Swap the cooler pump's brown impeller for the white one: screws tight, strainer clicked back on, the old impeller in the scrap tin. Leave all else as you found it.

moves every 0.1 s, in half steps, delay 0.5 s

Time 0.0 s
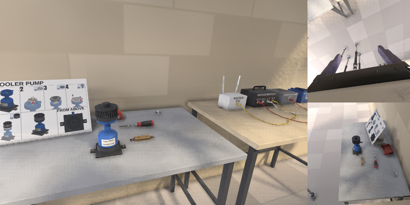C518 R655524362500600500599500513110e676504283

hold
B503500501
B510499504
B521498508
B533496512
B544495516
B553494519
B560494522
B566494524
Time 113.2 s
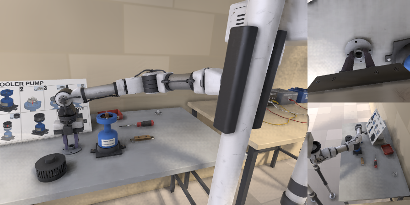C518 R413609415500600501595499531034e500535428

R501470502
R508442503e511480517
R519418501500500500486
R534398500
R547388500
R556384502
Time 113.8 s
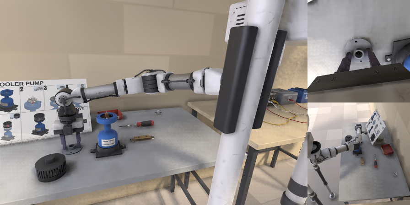C518 R413609415500600501595499531046e500534428

R558384503
R568394505
R583406504
R599436504
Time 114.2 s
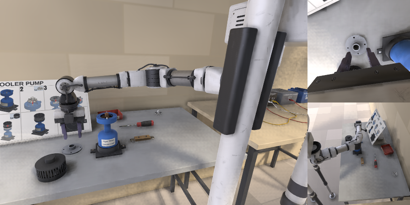C518 R416594415500600501595500531046e504528433

R611468505
R598504505
R570524504
R537536501
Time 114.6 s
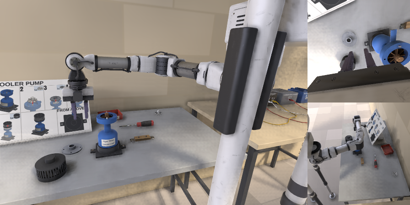C518 R428571415500600501595500531032e514516441

R513536500
R504524500
R500510500
R500502500
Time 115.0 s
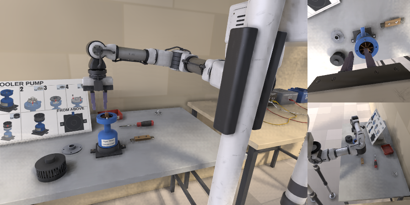C518 R448563416499600501595500531032e531512450

hold
hold
hold
R500502500498500501468
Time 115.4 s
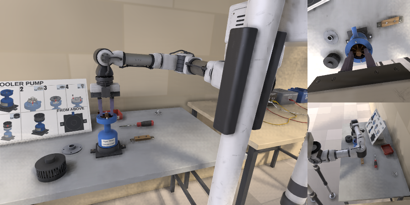C518 R453569416500600501595500531032e535515451

hold
hold
hold
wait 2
R500496500
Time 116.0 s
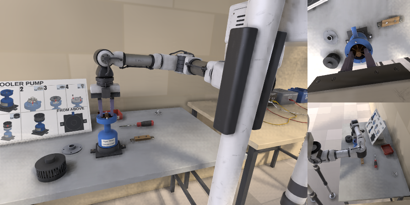C518 R453569416500600500595500531032e535516451

R500472500e500492500
R498448505e496480497
R493442533502498499500e502476499
R488454567504496500500
R482478602505492502500
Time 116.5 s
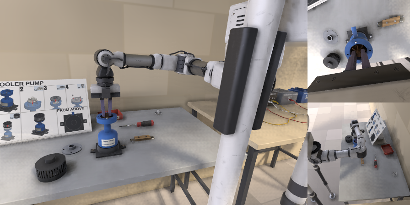C518 R453569416500600500595500531015e536516452

R477504623509486504500
R474530631514482506500
R475548628518478509500
R476558626519476510500
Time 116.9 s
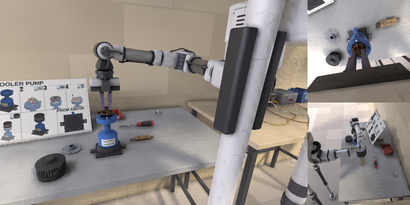C518 R452562418500600501595500531015e535513451

R475562624520474512500
R474564622520474512500
R474564622518474513500
R474566622516476514500
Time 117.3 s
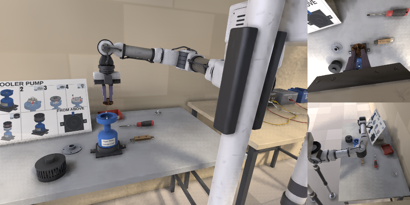C518 R449561441498600506592500539015e538512452

R475564620515478512500
R476560610512484510500
R477552598508488507500
R484542576
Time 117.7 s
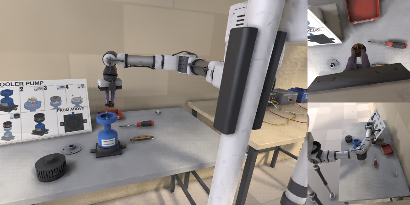C518 R444573466489598517584500554015e540517453

R489530551504496503500
R493514526
hold
hold
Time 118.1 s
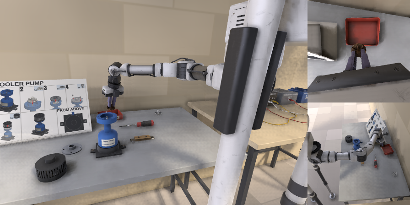C518 R440585490479595523575500566015e538524452

hold
R498518496
R498536492
R498552492
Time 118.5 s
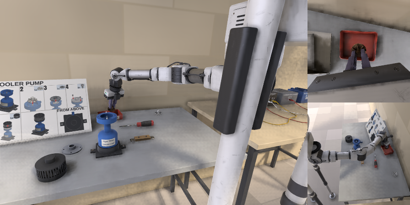C518 R437592501477594525573500569015e533528450

R498550496
R500540500
R500526500
R500512500
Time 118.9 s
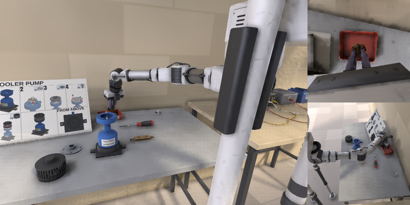C518 R437594501477594525573500569015e533529450

hold
hold
R500500500
hold
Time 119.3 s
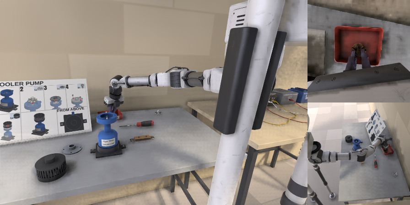C518 R437603500477594525573500569015e532533449

R500500500500500500517
hold
hold
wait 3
R500484500500500500528e505500502
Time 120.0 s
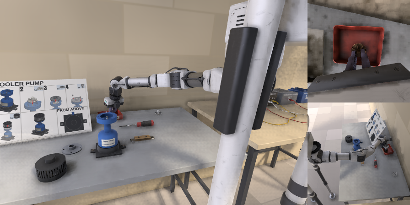C518 R437604500477594525573500569015e532534449

R500456500
R518442509500502500500
R546446523499504498500
R584470539495512496500
R606490550492520493500
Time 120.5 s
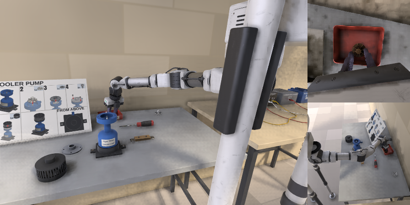C518 R437604500477594525573500569032e532534449

R621506554488528490500
R624510555485534490500
R626510555481540490500
R626510555478544489500
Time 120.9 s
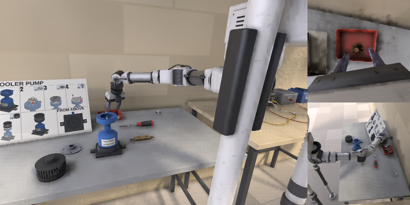C518 R441595502477594525574500568060e536530451

R624510555479544491500
R623510553480542492500
R623510553481536494500
R622512556484530495500
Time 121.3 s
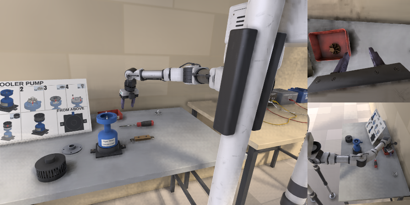C518 R464594512487597521584500554060e549529455

R608520550489522497500
R584532539495514498500
R554542526497508499500
R524544512
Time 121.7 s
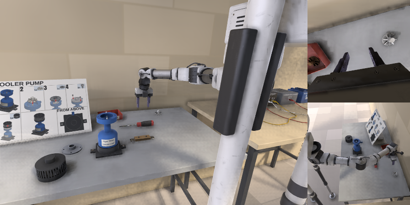C518 R489596523497600509597500526060e556529455

R505536502
R498518501
hold
hold
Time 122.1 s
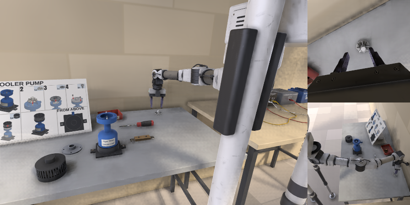C518 R511600532500600501600500510060e558531455

hold
R497502490
R493502483500500500460
R494502485500500500460
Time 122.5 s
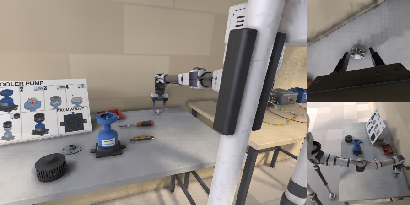C518 R514607534500600500600500508060e556534455

R497500495500500500460
hold
R498500501500500500460
R500500500500500500462
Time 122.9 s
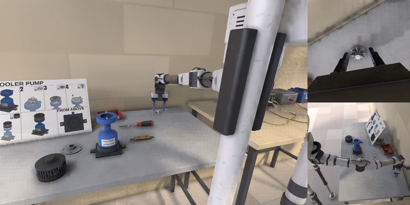C518 R514607533500600500600500508060e557534455

hold
hold
R500498500
R500490500
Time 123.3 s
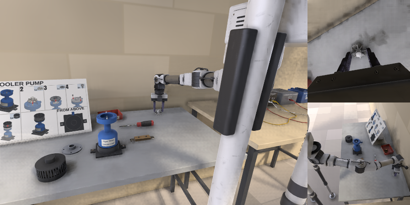C518 R513607531500600501600500508038e559534455

R498478496
R487458475
R475442448498498501500e552480504
R459438418
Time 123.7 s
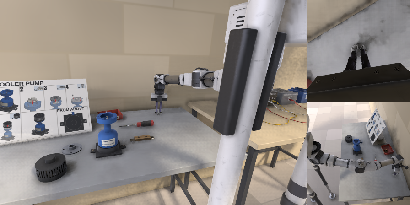C518 R513607531500600501600500508015e559534455

R448446394498496501500
R440452382499494498500
R441452380497494499500
R439450381497494499500
